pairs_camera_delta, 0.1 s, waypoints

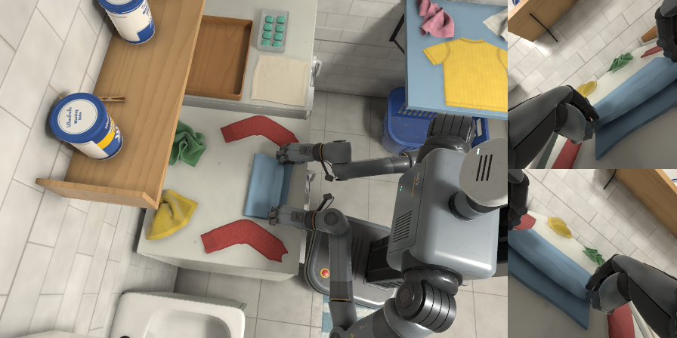R 113 -26 1291, -41 24 88, -90 -27 -35, 0, tips 17 43 121, 25 59 124, 6 59 124, -13 53 121. L 80 165 1222, -41 24 88, 90 29 34, 0, tips 18 -44 121, 25 -60 125, 6 -58 124, -13 -52 121. Base. Camera 2095, 0 -33 -94

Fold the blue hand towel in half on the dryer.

R: position x=+3 y=+2 z=+7 rotation rx=+0.0 ry=-0.1 rz=+0.0 thumb thumb_x=+3 thumb_y=+21 thumb_z=-10 index index_x=-1 index_y=-18 index_z=-7 middle middle_x=+0 middle_y=-8 middle_z=-4 ring ring_x=+0 ring_y=+1 ring_z=+0 | L: position x=+2 y=+4 z=+6 rotation rx=-0.2 ry=-0.3 rz=+0.1 thumb thumb_x=+3 thumb_y=-21 thumb_z=-10 index index_x=-1 index_y=+18 index_z=-7 middle middle_x=+0 middle_y=+9 middle_z=-4 ring ring_x=+0 ring_y=+0 ring_z=+0 | base forward=+0 left=+0 turn_left=+0.0
